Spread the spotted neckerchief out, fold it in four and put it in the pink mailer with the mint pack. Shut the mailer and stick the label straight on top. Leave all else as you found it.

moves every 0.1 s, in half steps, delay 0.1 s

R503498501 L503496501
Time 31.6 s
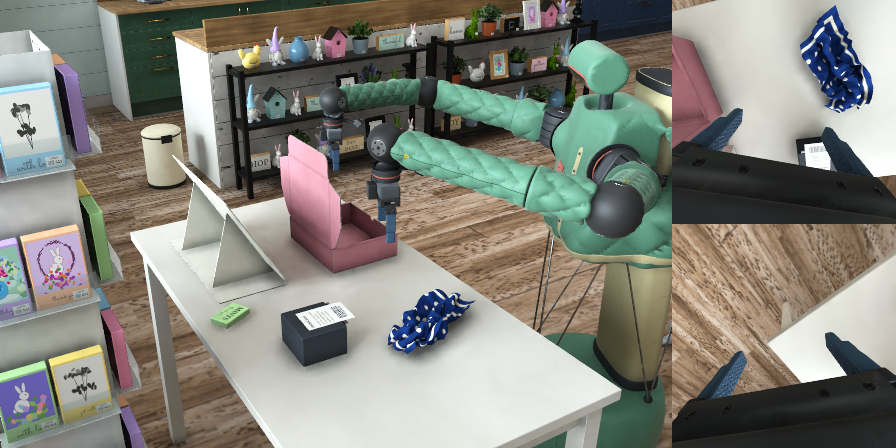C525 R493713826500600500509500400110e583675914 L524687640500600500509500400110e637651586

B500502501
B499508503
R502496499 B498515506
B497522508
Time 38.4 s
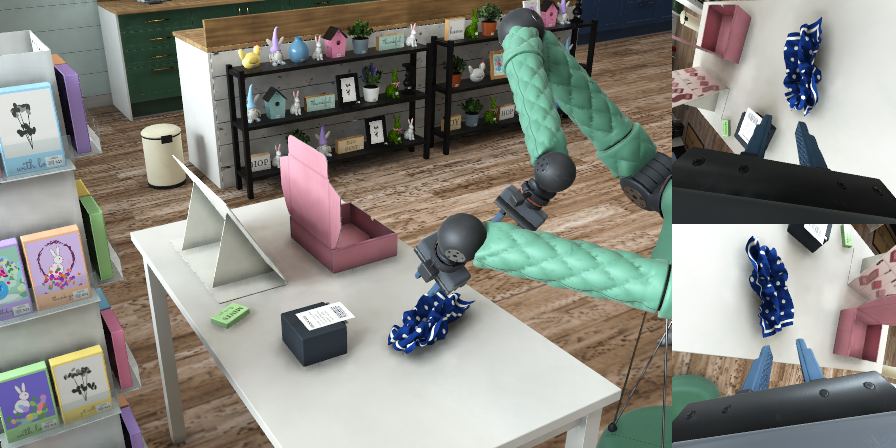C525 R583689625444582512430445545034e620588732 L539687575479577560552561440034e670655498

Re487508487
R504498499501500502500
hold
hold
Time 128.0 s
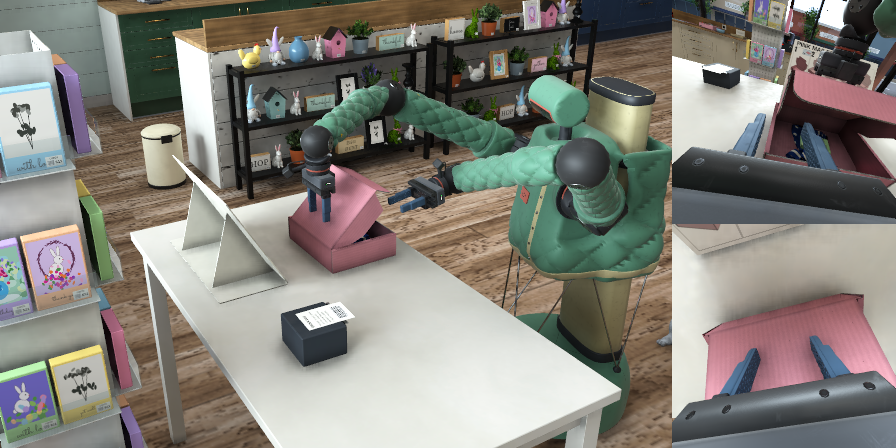C525 R482711715500600501452499588070e540656828 L536702713414516451450498587050e636644636

R501502504 L480454576510502474500e474462544
R504502505 L461452576512502471500e467468547
R506504504 L457456569512502473500e464476543
R506506504 L453478551509502482500e459492534
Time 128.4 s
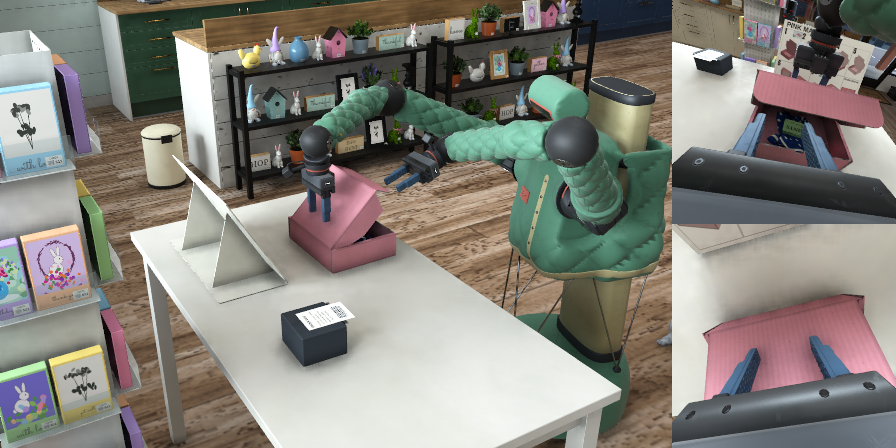C525 R482711715500600500451500587070e540656828 L532692728419535454451500587050e632635646

R506506504 L447500532505502490500e452506528
R505506503 L449518517e452518520
R505508503 L452524509e454522515
R506510504 L468532504e461524509
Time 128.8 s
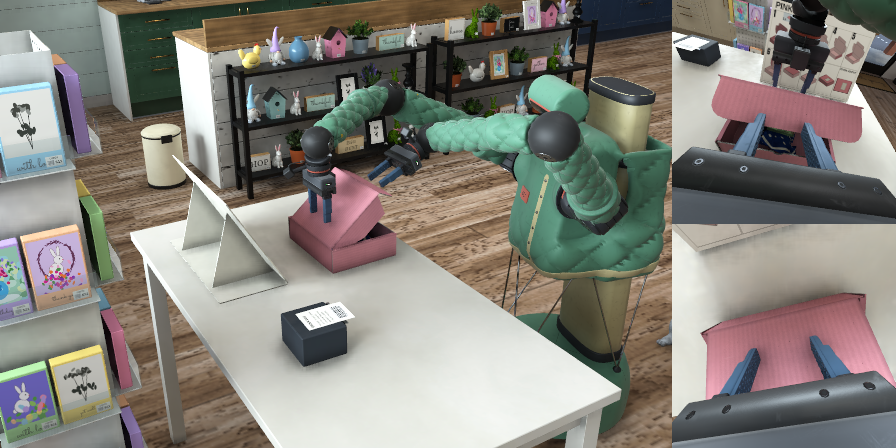C525 R483712715500600500451500587070e539656829 L521694734421543456451500587050e624634653

R506508504 L479536500e465526503
R506508504 L486536496e472526499
R506508504 L488538495e474526498
R506508504 L488534495
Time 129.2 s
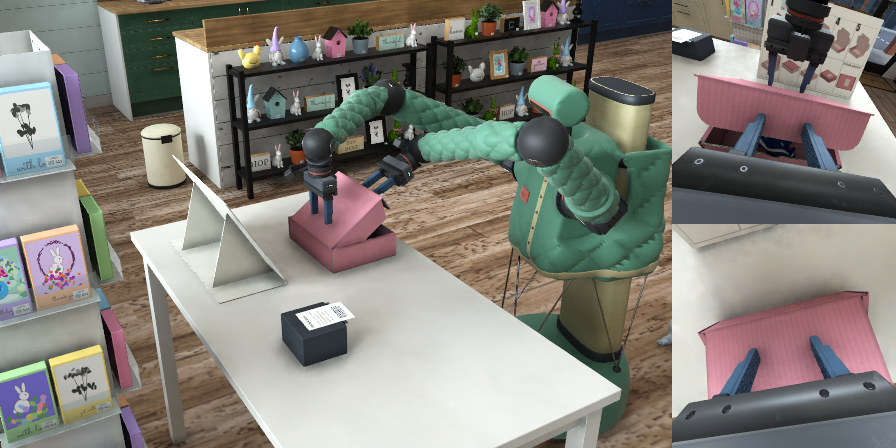C525 R484713716500600500451500587070e539657830 L516702734421543456451500587050e618637654

R504508505 L489530497
R504506505 L493518498
L497504499
R503506503500500500500
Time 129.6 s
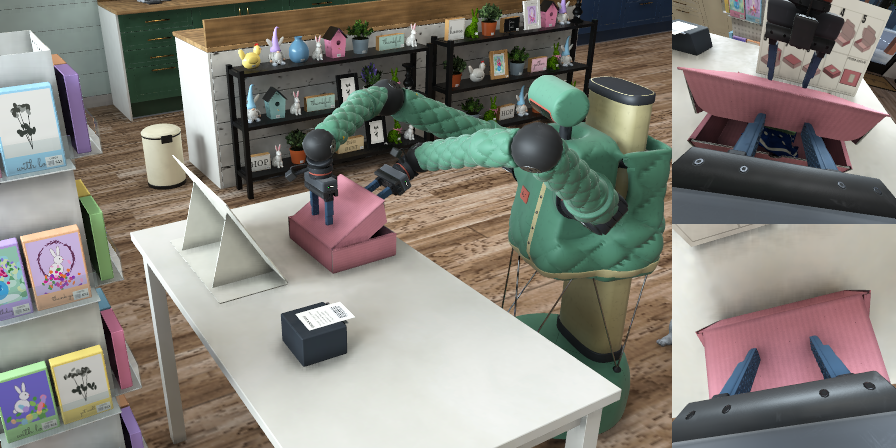C525 R484713716500600500451500587070e539657830 L514708733421542456451500587050e615641654

hold
L498498501500500500475
R504510505 L501506502
R506514504 L501514502
R506516504 L503520503
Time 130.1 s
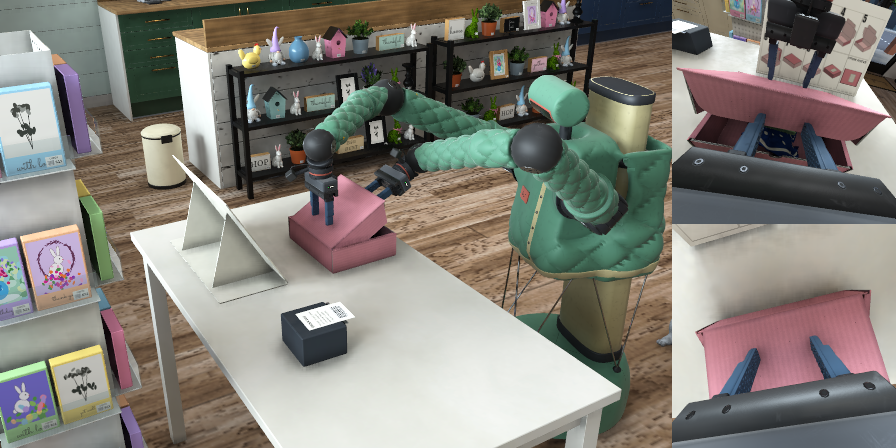C525 R484714716500600500451500587070e539657830 L515708733421543456451500587050e614641654

R506516504 L508524506e483512506
R506516504 L506524506
R504514505 L503518503
R503514503 L504514501
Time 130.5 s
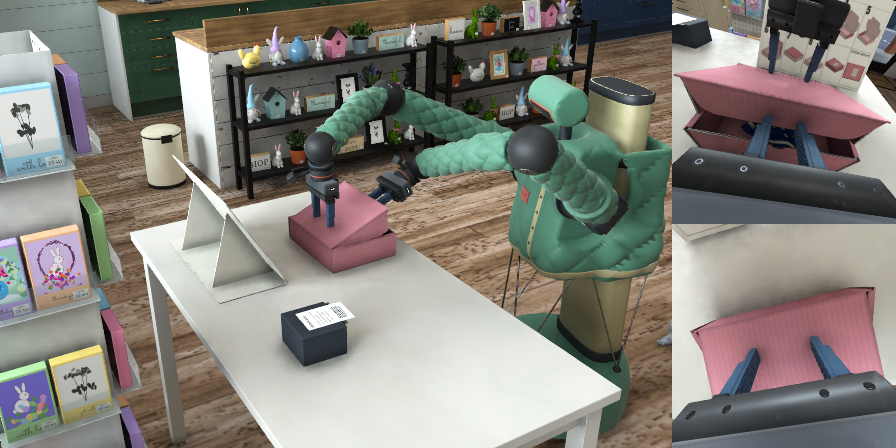C525 R485716716500600500451500587070e539657831 L516714734421543456451500587025e612643654

R503516503 L505508503
L503504503
L503496501
R503510503 L514470504
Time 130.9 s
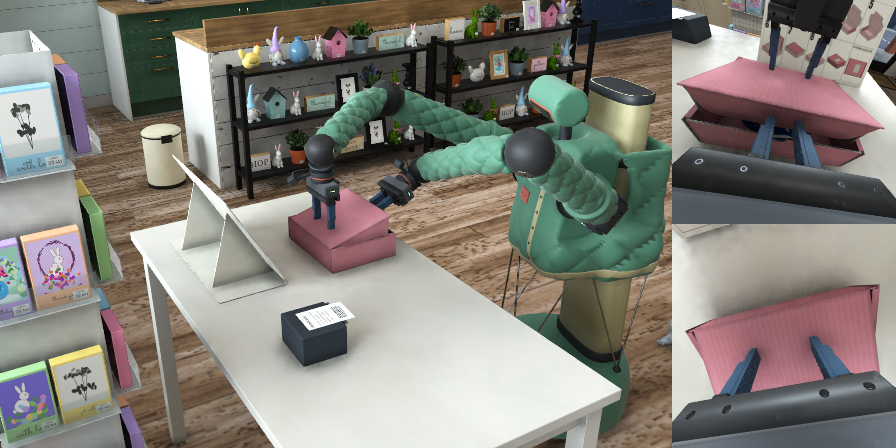C525 R485717716500600500451500587070e538658832 L517717734421543456451500587025e611644654

R504514505 L529446505498500501500e527476498
R504514505 L549450495488504495500e540470493
R504512505 L560472478474510492500e547476483
R503512503 L549474450460516486500e562478469
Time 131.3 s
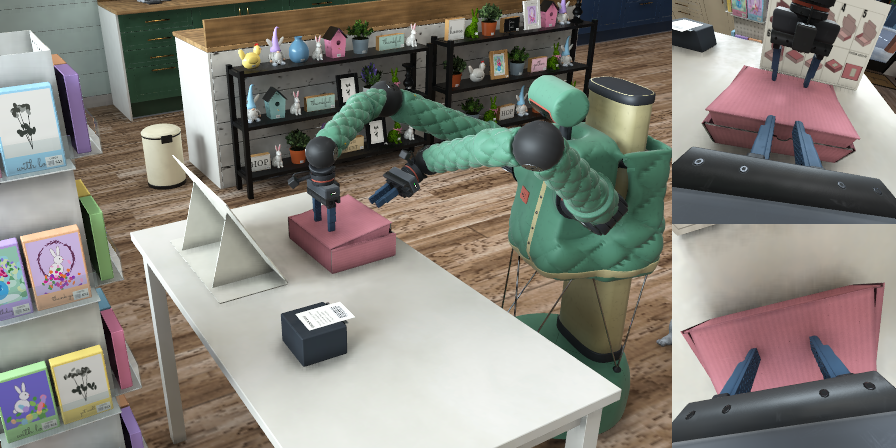C525 R486719717501600500451500587070e538658832 L523709734421542455452504588025e617639654

R503514503 L528462424449522479500e580478461
R503514503 L515456415446522477500e588482459
R501516504 L511456412445522478500e581506446
L506464410446522477500e566556418
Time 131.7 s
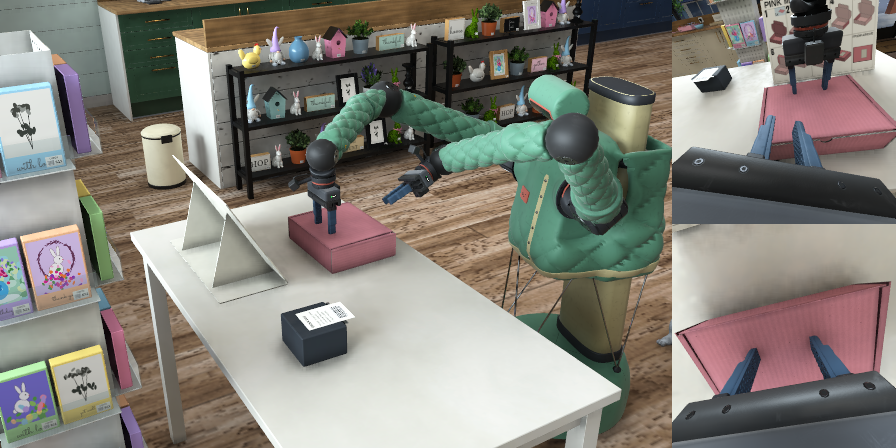C525 R486721717500600500451500587070e537659833 L530704722420538454466535587025e635633646

R501510504 L499472401451520480500e559580409
L487486395462516485500e554586415
R501504504 L478496400472512490500e544590427
R501454510 L474504399476510491500e538602429
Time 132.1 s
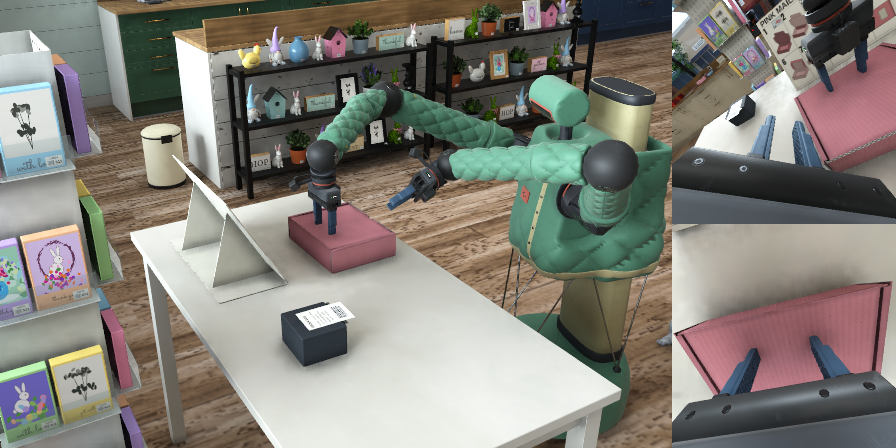C525 R486721717500600500451500587070e537659833 L530697700418533453487569571025e651647628

R501396516 L474506399478510490500e540588443
R508376525 L475502397477510493500e541578453
R519404527 L479498402477508493500e537574459
R517428528 L474504399477508493500
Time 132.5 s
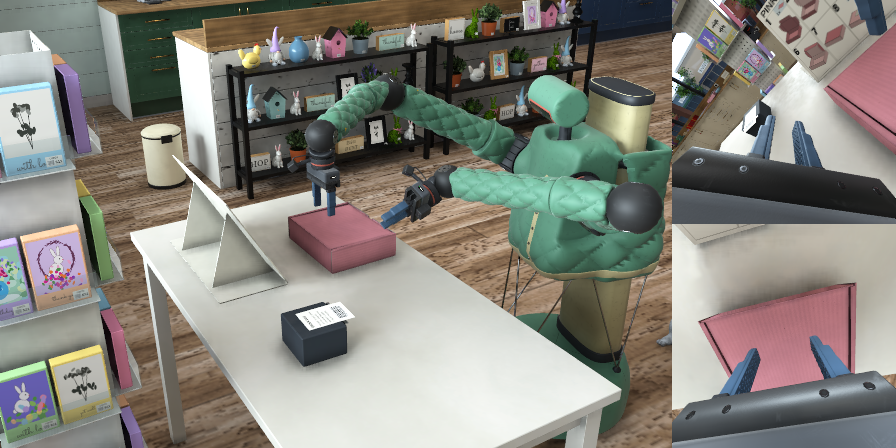C525 R486705719500600500451500587070e541652835 L524699674417531454499583556025e662665615

R514442523 L471508398477510493500e532570469
R511452520 L472506395478510490500e531564473
R511460515 L474506395478510490500e528546483
R508474510 L473504397477510493500e520546485
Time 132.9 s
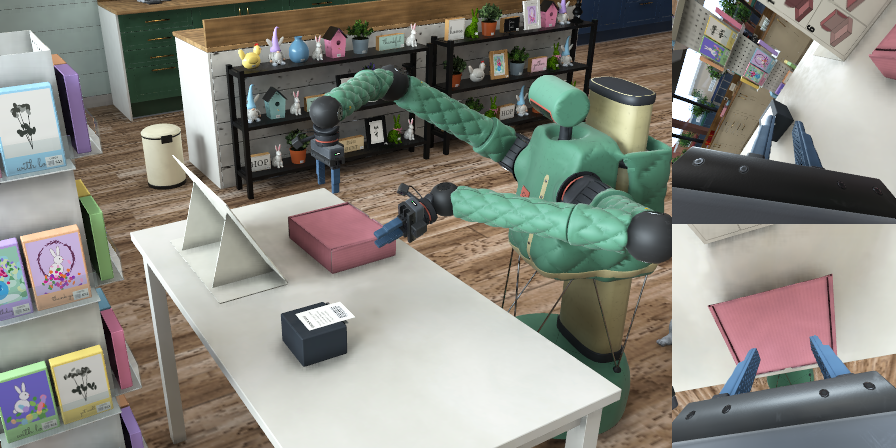C525 R489692724500600500451500587070e544646839 L518701651416529455509591541025e671679609

R504488507 L474502399477510493500e515544487
L473504397479508492500
L474504401479508492500
L477512411480508492500e500526494
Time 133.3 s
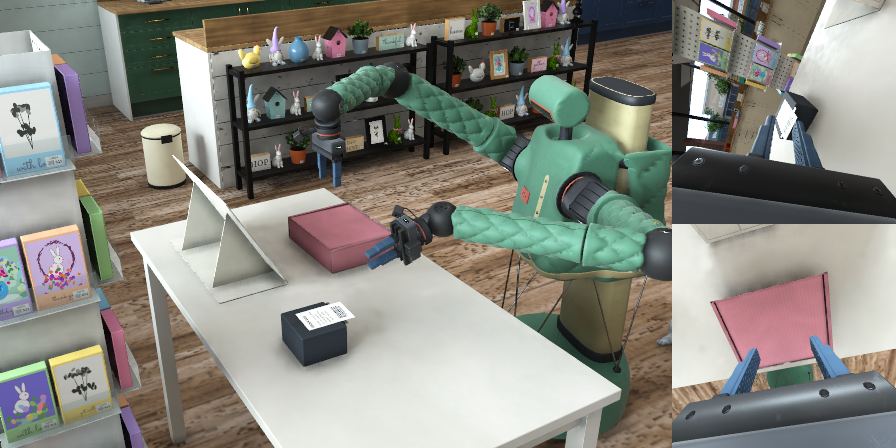C525 R490689725500600500451500587070e544645840 L512702630414527456517595526025e676688606

L477520423483508493500e492530494
L483530453491504497500e486524496
L489538480e483514499
L495524497498500501500e485506501
